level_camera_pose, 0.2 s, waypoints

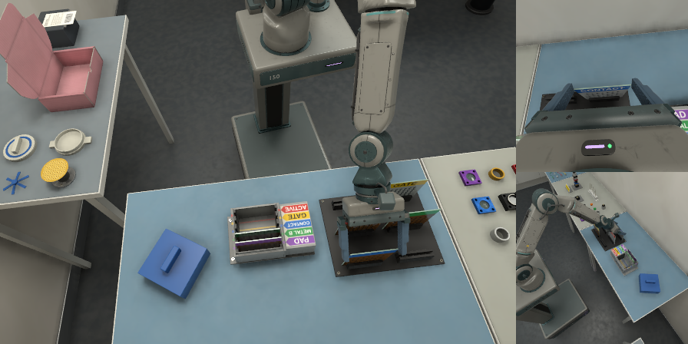R 209 674 170, 8 68 -73, -99 0 -11, 110. Camera 777, -5 88 48, 100 5 0
R552668292508568427401500489110

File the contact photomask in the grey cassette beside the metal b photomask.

R552671292
